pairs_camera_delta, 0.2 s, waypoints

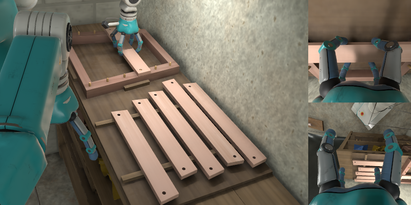R -177 74 615, -10 79 61, 28 -56 78, 126, tips 0 -73 123, 72 0 123, 0 72 123, -72 0 123. L -109 -213 1330, -11 78 61, -93 -29 21, 74, tips 0 44 123, 44 0 123, 0 -44 123, -44 0 123. Base. Camera 1508, 9 -79 -60

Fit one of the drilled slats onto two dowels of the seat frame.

R: position x=+0 y=+0 z=+0 | L: position x=+1 y=-9 z=-8 rotation rx=-0.1 ry=-0.4 rz=-0.2 grip=+6 thumb thumb_x=+0 thumb_y=+5 thumb_z=+0 index index_x=+5 index_y=+0 index_z=+0 middle middle_x=+0 middle_y=-5 middle_z=+0 ring ring_x=-5 ring_y=+0 ring_z=+0 | base forward=-1 left=+0 turn_left=+0.0
